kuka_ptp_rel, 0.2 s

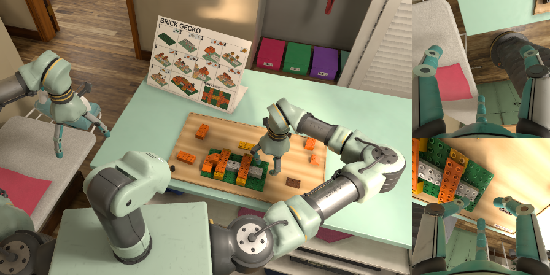R joints 101 69 -105 115 -120 100 -54, 417 -376 85, 0 0 -100, -38 -93 0, 50, tips 0 -33 147, 28 18 147, -28 16 146. L joints 109 45 -89 109 -115 122 -67, 450 218 235, 0 0 -100, 0 -100 0, 142, tips 0 82 147, 71 -41 147, -71 -41 147. Torso joints 369. Base. Camera -209 -106 970, 65 -6 -76, -7 -100 2

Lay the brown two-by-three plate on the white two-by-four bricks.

R: PTP_REL {A1 -0.79, A2 5.25, A3 -0.77, A4 -1.97, A5 -0.87, A6 -1.05, A7 -6.51}
R: GRIP(48.8)
R: SET_thumb({thumb_x 0.0, thumb_y 1.0, thumb_z 0.3})
R: SET_index({index_x -0.3, index_y -1.0, index_z -0.4})
L: PTP_REL {A1 -0.02, A2 -0.03, A3 -0.03, A4 -0.10, A5 -0.01, A6 -0.02, A7 -0.06}
